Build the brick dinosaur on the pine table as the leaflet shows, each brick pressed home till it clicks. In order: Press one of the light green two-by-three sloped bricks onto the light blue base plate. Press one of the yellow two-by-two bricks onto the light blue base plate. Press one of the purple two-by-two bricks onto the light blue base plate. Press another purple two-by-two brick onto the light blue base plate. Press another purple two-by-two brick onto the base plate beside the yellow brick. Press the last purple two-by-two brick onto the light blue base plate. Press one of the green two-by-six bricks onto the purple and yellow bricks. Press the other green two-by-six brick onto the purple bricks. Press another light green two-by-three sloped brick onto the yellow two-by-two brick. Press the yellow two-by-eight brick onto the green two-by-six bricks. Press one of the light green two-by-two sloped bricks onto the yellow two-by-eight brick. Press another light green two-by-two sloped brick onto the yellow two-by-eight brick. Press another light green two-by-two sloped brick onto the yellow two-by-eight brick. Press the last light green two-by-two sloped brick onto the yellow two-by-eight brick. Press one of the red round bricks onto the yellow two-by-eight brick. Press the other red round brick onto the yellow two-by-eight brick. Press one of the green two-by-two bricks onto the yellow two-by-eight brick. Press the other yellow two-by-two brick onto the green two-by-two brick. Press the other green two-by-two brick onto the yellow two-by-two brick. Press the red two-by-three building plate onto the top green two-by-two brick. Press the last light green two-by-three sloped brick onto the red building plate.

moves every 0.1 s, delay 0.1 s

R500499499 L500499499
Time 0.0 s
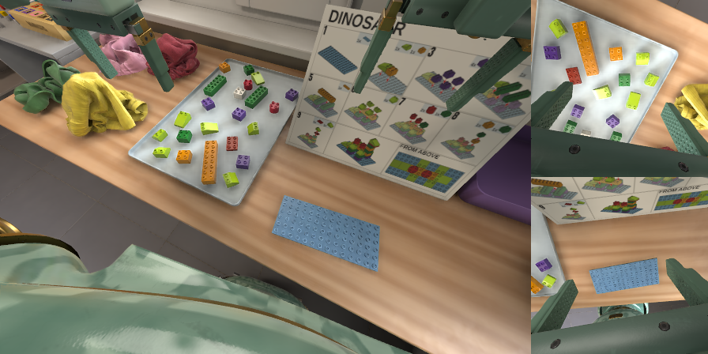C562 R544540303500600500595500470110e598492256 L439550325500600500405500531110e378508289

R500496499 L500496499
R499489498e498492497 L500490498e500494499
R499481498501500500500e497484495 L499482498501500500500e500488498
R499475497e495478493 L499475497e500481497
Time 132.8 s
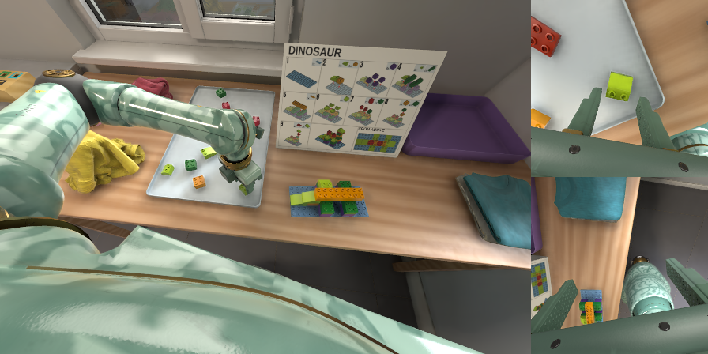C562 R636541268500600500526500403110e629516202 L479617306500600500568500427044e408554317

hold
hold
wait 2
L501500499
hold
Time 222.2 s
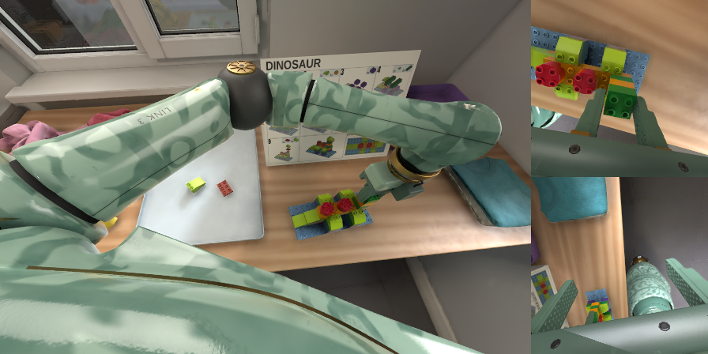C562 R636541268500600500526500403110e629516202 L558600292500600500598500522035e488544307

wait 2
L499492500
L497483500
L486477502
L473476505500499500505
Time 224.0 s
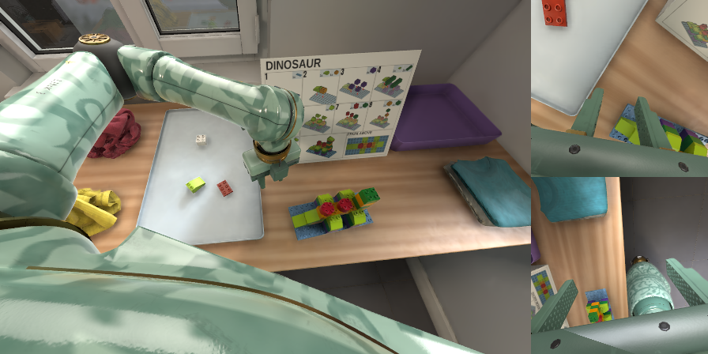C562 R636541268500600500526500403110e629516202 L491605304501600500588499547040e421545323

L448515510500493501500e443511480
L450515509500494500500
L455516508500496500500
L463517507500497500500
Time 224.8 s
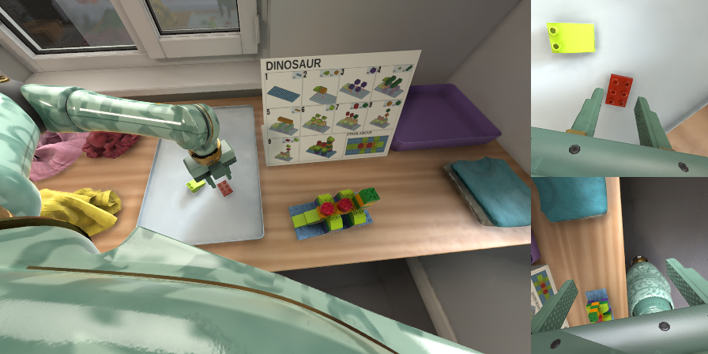C562 R636541268500600500526500403110e629516202 L462617310500600500582500557040e391550308

hold
hold
hold
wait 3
L501504500
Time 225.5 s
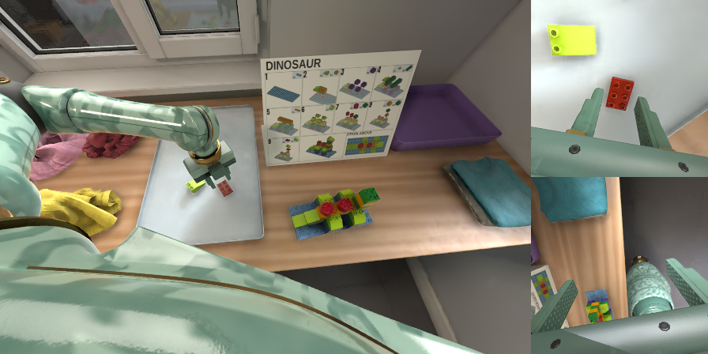C562 R636541268500600500526500403110e629516202 L462617310500600500582500557040e391550308

L501510500501501500500
L501514500
L501516500
L500513500
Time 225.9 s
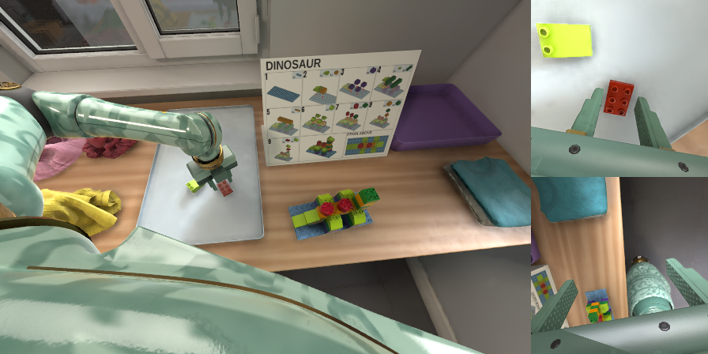C562 R636541268500600500526500403110e629516202 L462624310500600500583500556040e392554308

L500508499
L500504499
L500501500
hold
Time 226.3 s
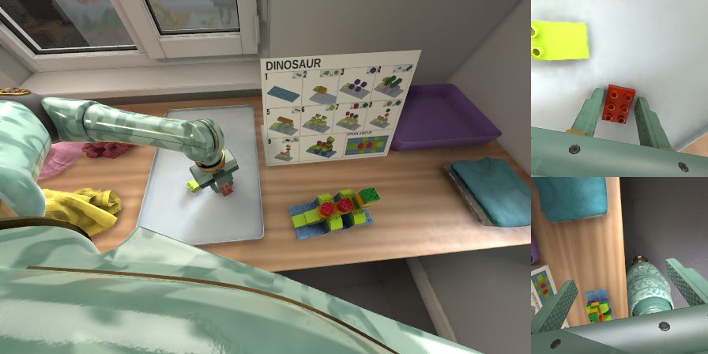C562 R636541268500600500526500403110e629516202 L462626310500600500583500556040e392555307

L499499500500500500460
hold
hold
hold
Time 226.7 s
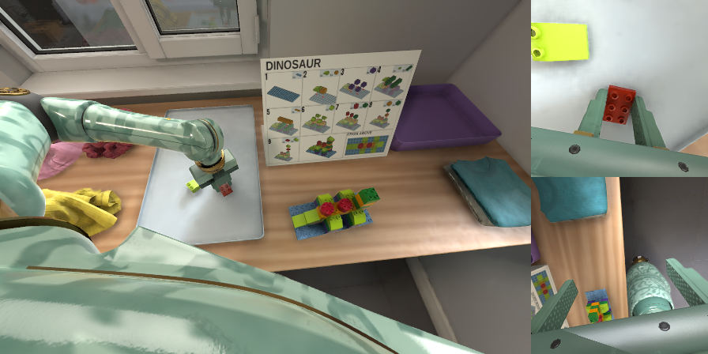C562 R636541268500600500526500403110e629516202 L462625310500600500583500556031e392555307

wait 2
L500492499
L502482499
L510471498500498500500
L520465495500496500500
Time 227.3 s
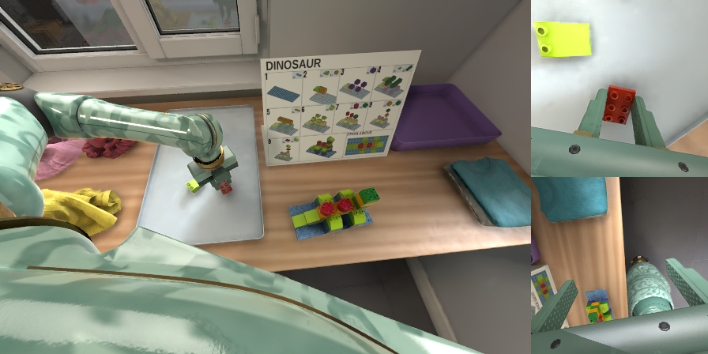C562 R636541268500600500526500403110e629516202 L465616309500600501581500558031e393552309

L533469492499492500500
L544476491499487500500
L549482490500483500500
L551484489500482500500
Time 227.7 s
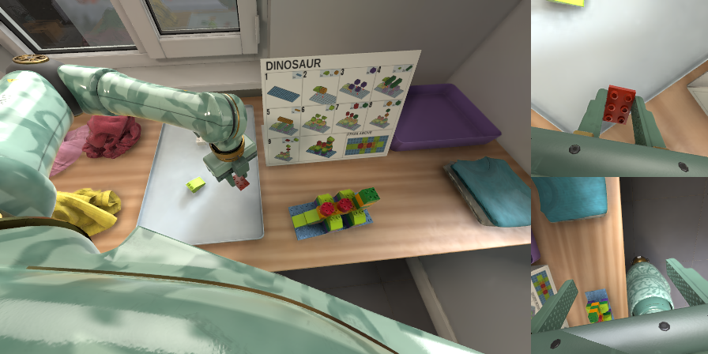C562 R636541268500600500526500403110e629516202 L482607306500600500570500571031e412546320

L551485489500481500500
L552486489500480500500
L551486489500480500500
L551486489500481499500
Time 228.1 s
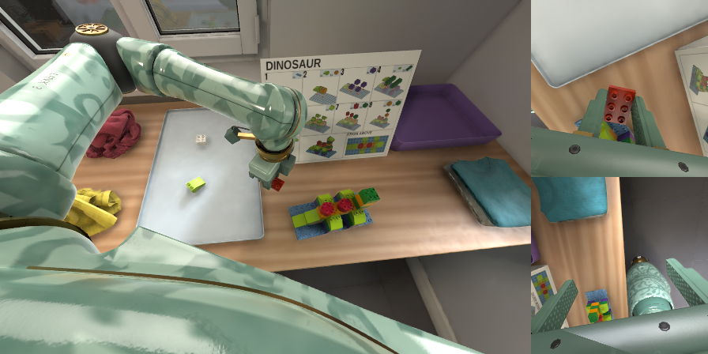C562 R636541268500600500526500403110e629516202 L505601302499600500546500589031e438539325

L551486489500481499500
L551486490500481499500
L552486490500481499500
L552486490500481499500e548489484
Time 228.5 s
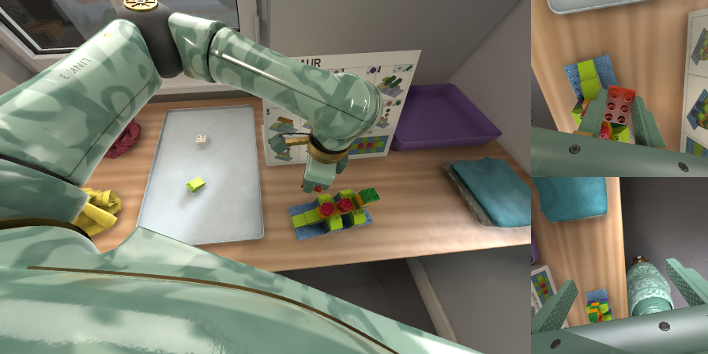C562 R636541268500600500526500403110e629516202 L528595297499600500519500598031e461531322

L552486489501480499500e546490480
L551487490501480499500
L547490491500482498500
L541495492500484498500
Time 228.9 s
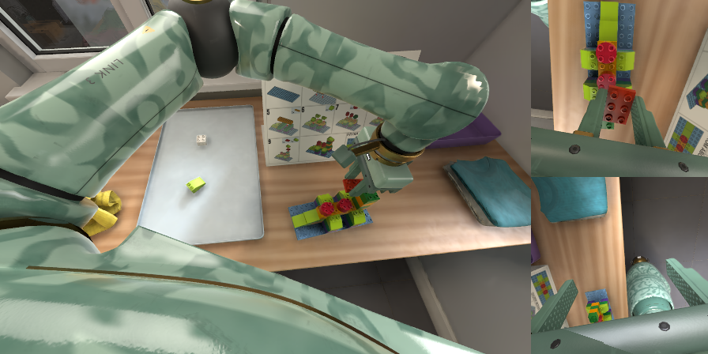C562 R636541268500600500526500403110e629516203 L552590293499600500487500599031e481527312

L528500495500488499500
L516504498500493499500
L507504500500497499500
hold
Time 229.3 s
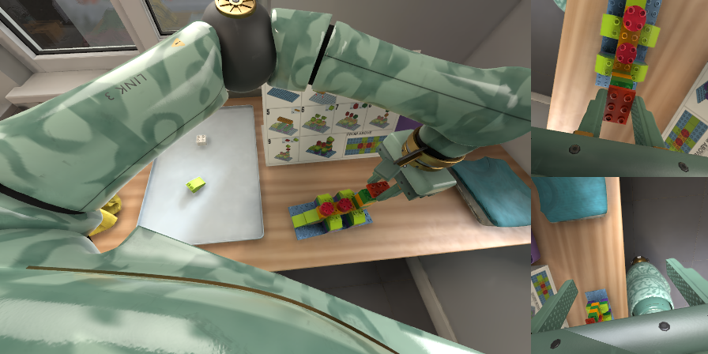C562 R636541268500600500526500403110e629516202 L558591292499600500478500598031e489527307

hold
hold
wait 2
L499500501
hold
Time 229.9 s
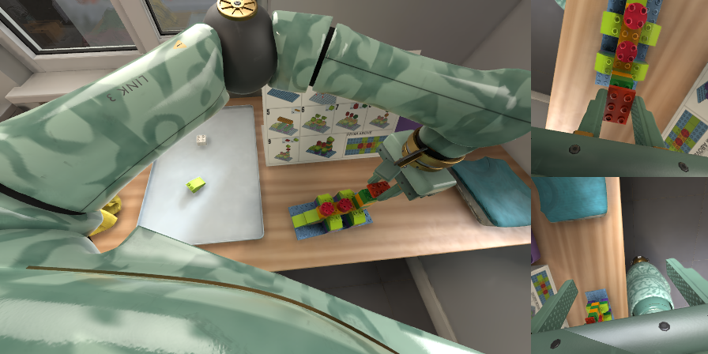C562 R636541268500600500526500403110e629516202 L558591292499600500478500598031e488528307

hold
hold
L499501499
L499504499
L499506499
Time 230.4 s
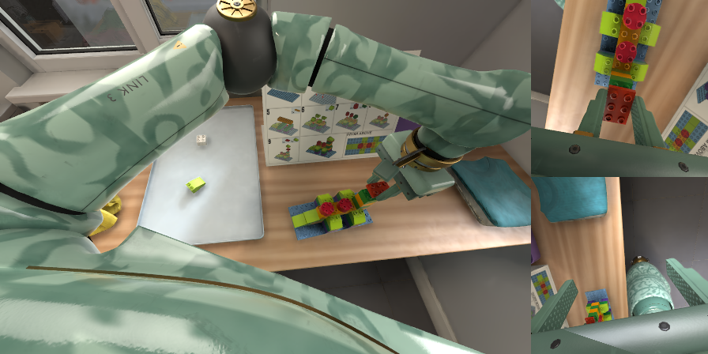C562 R636541268500600500526500403110e629516202 L558592292499600500478500598031e488528307

L500507499
L500506500
L500505500
L500504500
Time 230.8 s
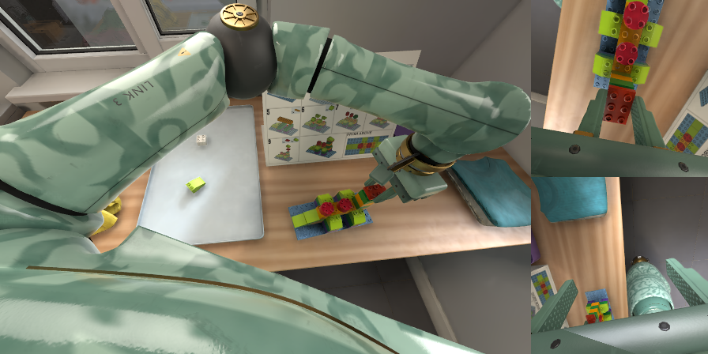C562 R636541268500600500526500403110e629516202 L558595292499600500478500598031e489530307

L499504499
L499506499
L499508499
L499511499499500500500
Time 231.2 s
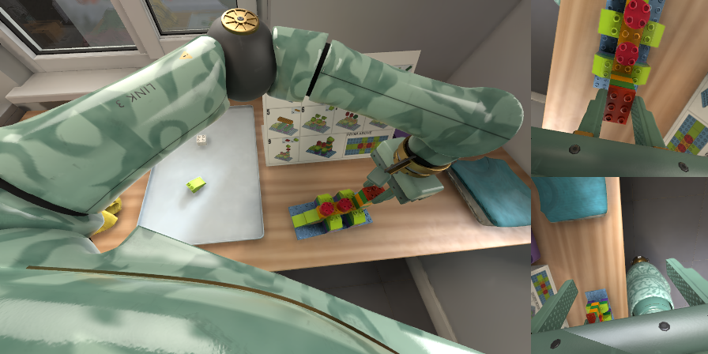C562 R636541268500600500526500403110e629516203 L558596292500600500478500598031e489531307

L499512499
L499513499
hold
hold
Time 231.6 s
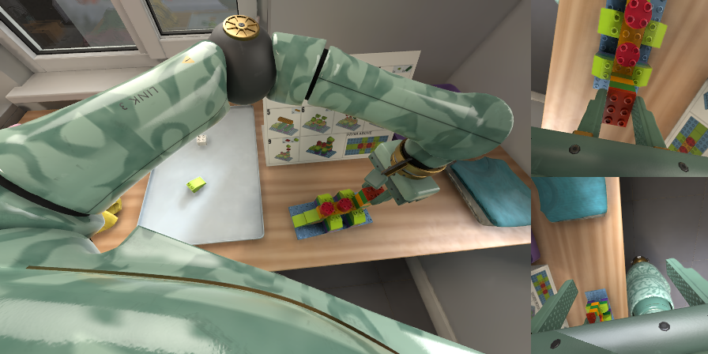C561 R636541268500600500526500403110e629516203 L558598292500600500478500598031e489532307

hold
L499504500
L499501500500500500510
L499500500500500500504
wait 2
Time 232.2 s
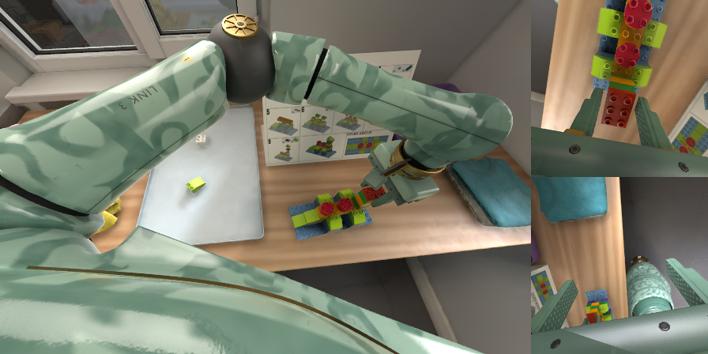C562 R636541268500600500526500403110e629516202 L558598292500600500478500598035e488532307

hold
hold
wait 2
L500492499
L498484500
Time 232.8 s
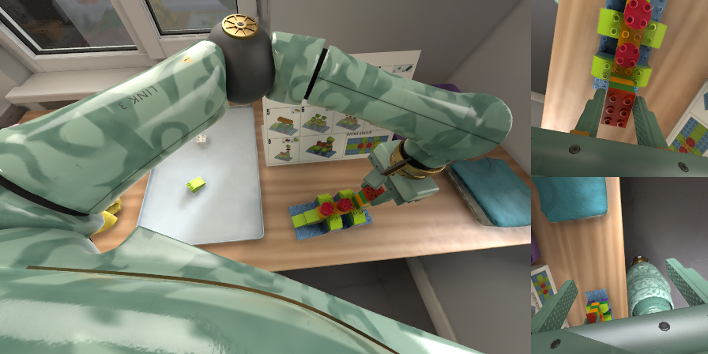C562 R636541268500600500526500403110e629516202 L558597292500600500478500598035e488531307

L487478506
L473478512500499501508
L461488518500498501500
L454501520500497500500
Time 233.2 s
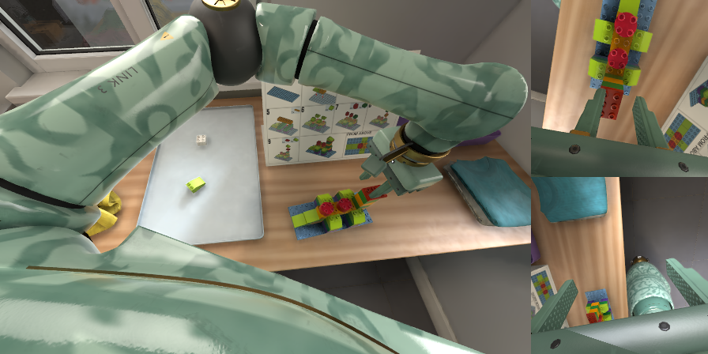C562 R636541268500600500526500403110e629516202 L550589295500600500477500597043e478525314

L451509520499496500500
L450511519499495501500
L449512517500494501500
L448513515500493501500
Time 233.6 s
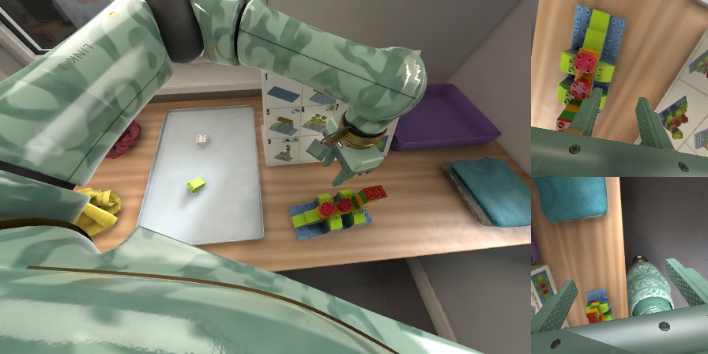C562 R636541268500600500526500403110e629516202 L529592304500600500471500596043e458525323

L448513513499491501500e450507510
L447513513500490500500e449509506
L447513511500489500500e447507502
L447512509500489501500e448505498
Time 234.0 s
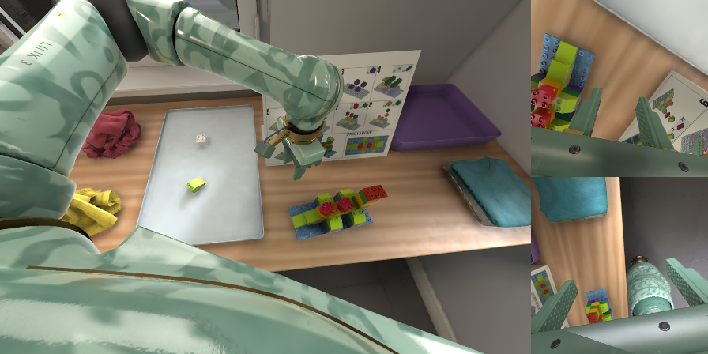C562 R636541268500600500526500403110e629516202 L507598310501600500458500591043e434528325

L447513507500489501500e449507494
L447513505500489500500
L447513503500490500500
L447512502500490501500
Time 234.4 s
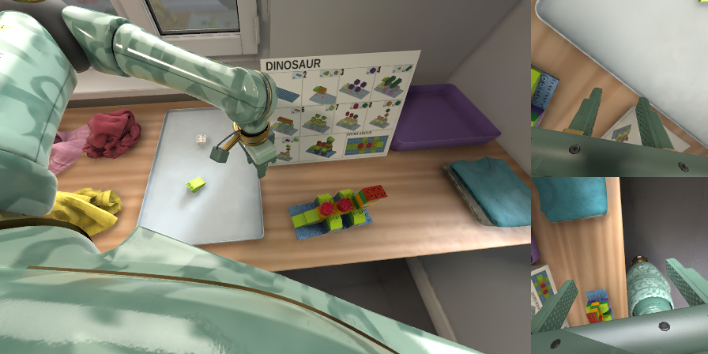C562 R636541268500600500526500403110e629516202 L481604312501600500442500582043e411532321

L447512500500491501500
L448512499500492501500
L448513498500493500500
L449514496500494500500
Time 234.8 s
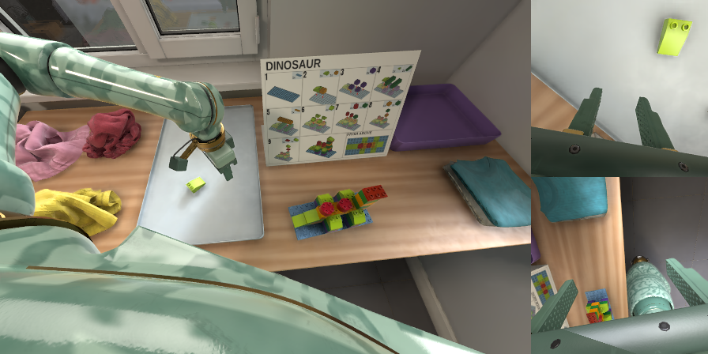C562 R636541268500600500526500403110e629516202 L461609312501600500433500575043e388536307

L454515494500495501500
L462514495500496501500
L475513497
L487511498500498500500
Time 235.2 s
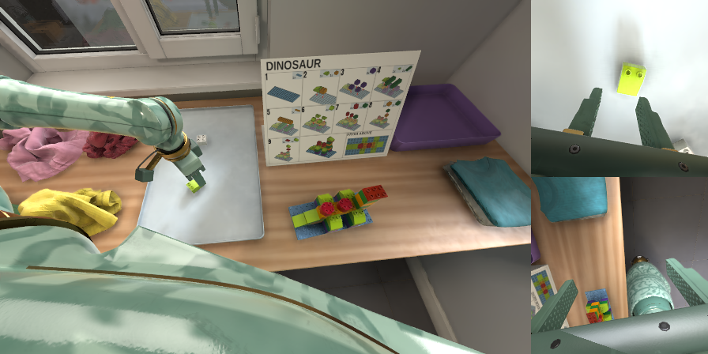C562 R636541268500600500526500403110e629516202 L442615310500600500428500570043e375538293

L495507500
hold
hold
hold
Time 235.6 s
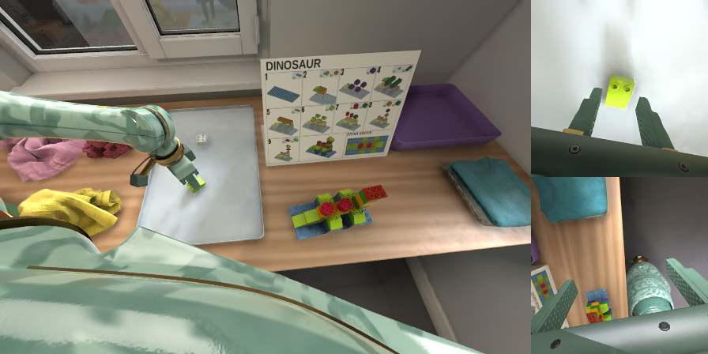C562 R636541268500600500526500403110e629516202 L440618310500600500427500569043e374539292

hold
hold
L501499499
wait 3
L500503500
L500507500
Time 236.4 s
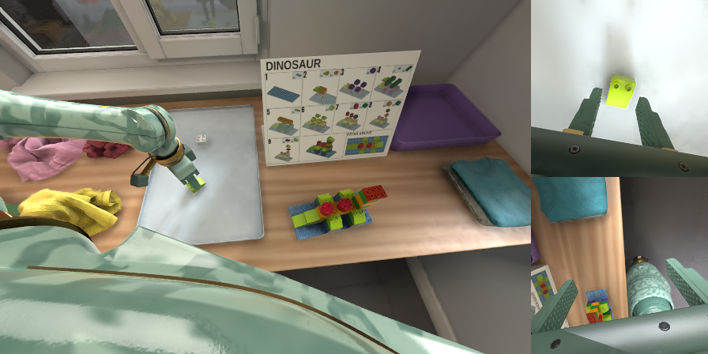C562 R636541268500600500526500403110e629516202 L440618309500600500427500569043e374539293

L499510500
L499511500
L500509500
L500506500
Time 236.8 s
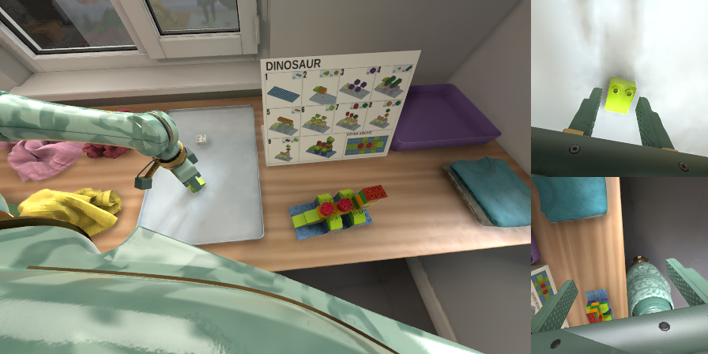C562 R636541268500600500526500403110e629516202 L440622310500600500427500569043e375540294

L500503500
hold
hold
L500500499500500500460
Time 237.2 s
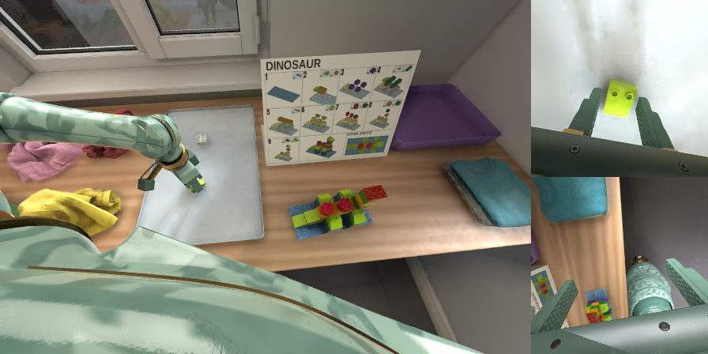C562 R636541268500600500526500403110e629516202 L440623310500600500427500569043e375541294

L500500499500500500460
L500499500500500500460
L500499500500500500490
L500500500500500500490
L500500500500500500490
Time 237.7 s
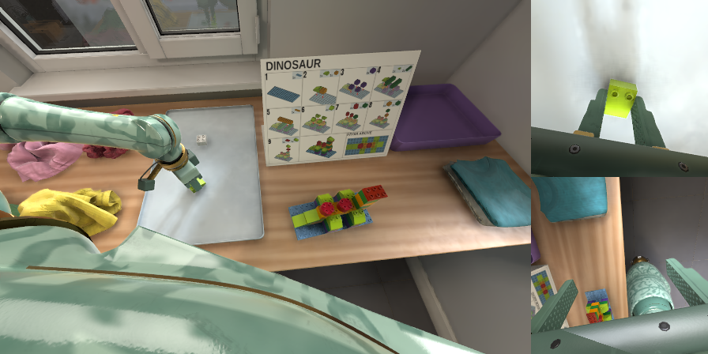C562 R636541268500600500526500403110e629516202 L440624310500600500427500569031e376541294

hold
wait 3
L499491499
L501482499
L511472501500501500500
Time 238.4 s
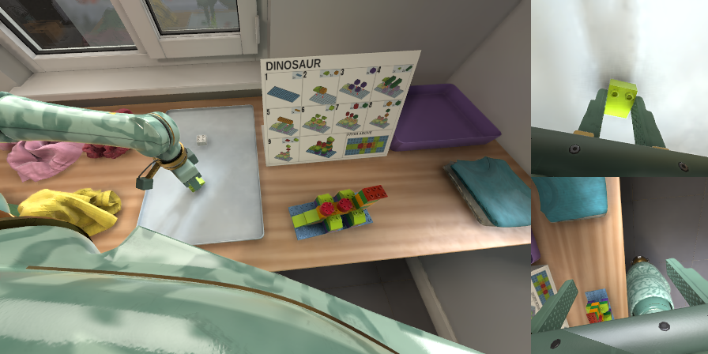C562 R636541268500600500526500403110e629516203 L441618310500600500427500569031e375540293

L522467503
L536471504500502501500
L546478504500503501500e541487542
L551483504500504500500
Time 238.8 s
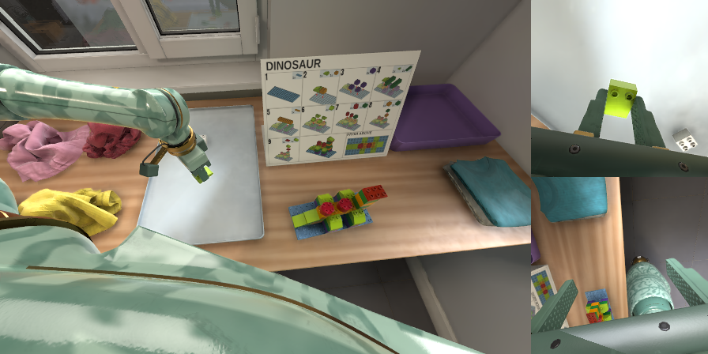C562 R636541268500600500526500403110e629516202 L455608312500600501430499571031e386535306

L553486502500505500500
L553488500500506500500
L553488499500507499500
L553488498500509499500
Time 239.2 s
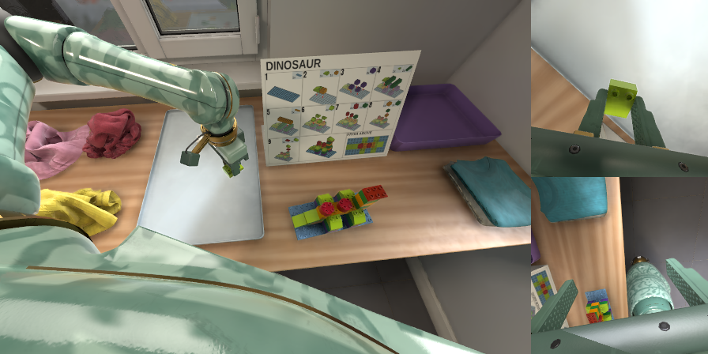C562 R636541268500600500526500403110e629516202 L479602312499600500436499577031e409530320

L553488496500510499500
L553487494500510499500
L553487492500511499500
L552488491500511499500
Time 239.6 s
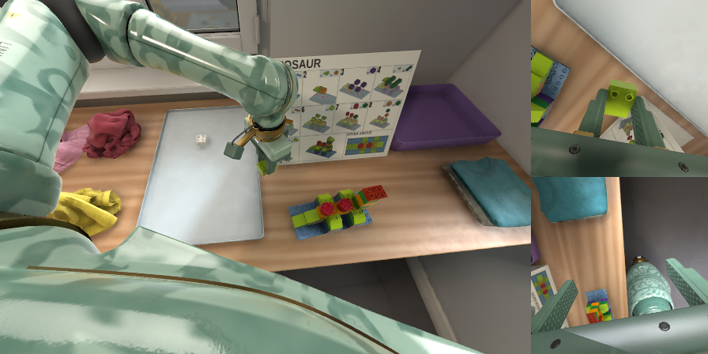C562 R636541268500600500526500403110e629516202 L502597310499600500449499586031e433527325

L552488489500511499500
L551488488500511499500
L551487486500511499500
L551487484500509499500
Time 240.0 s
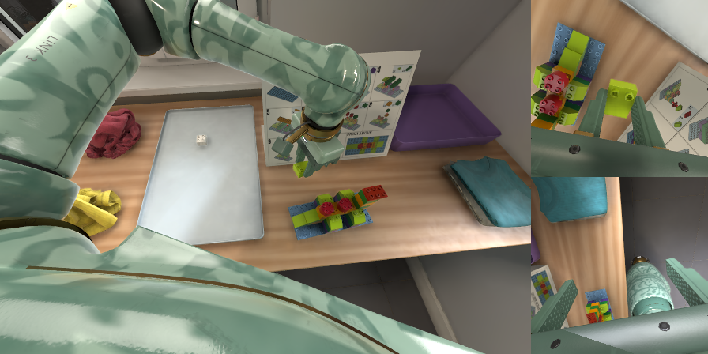C562 R636541268500600500526500403110e629516202 L525591305499600500464500593031e456524323

L551488483501508499500
L550489482501507499500
L548489481500506499500
L544492481500505499500
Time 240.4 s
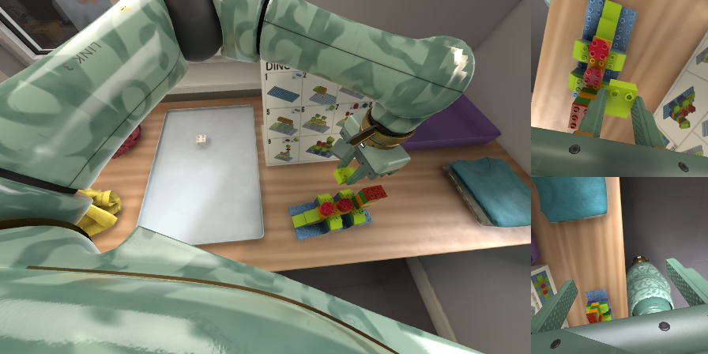C562 R636541268500600500526500403110e629516202 L546586297499600500474500596031e477523314

L538497483500504499500
L526502488500503499500
L515505494
L506504499
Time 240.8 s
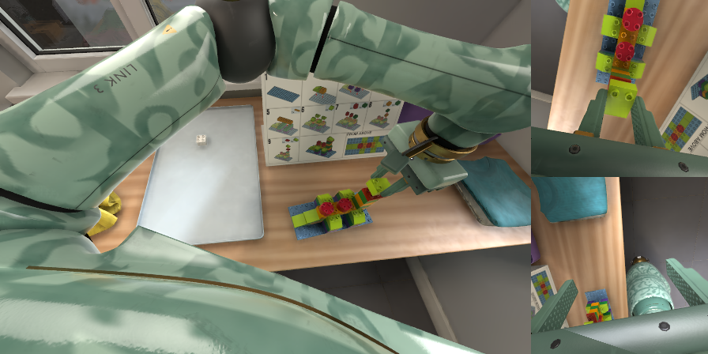C562 R636541268500600500526500403110e629516203 L559587292499600500478500598031e489525306

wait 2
L499500500
hold
L500502501
L500505501
